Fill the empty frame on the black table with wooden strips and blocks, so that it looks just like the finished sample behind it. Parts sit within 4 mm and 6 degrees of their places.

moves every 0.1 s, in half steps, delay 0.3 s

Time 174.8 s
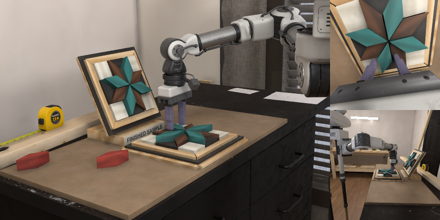C515 R505598577500600501441500419050e591526601

R545442505e551490495
R553450506e557516501
R561456507e563516497
R561460507e563502491
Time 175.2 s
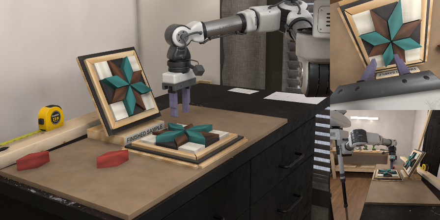C515 R511586578499600501441500419050e600521600

R538474505e539494491
hold
hold
hold
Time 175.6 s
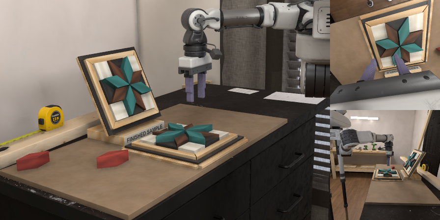C515 R524576579499600501441500419050e612522598

hold
hold
R500500500
hold
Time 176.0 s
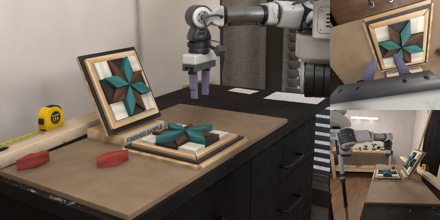C515 R524576580500600501441500419050e612522598

hold
hold
hold
hold
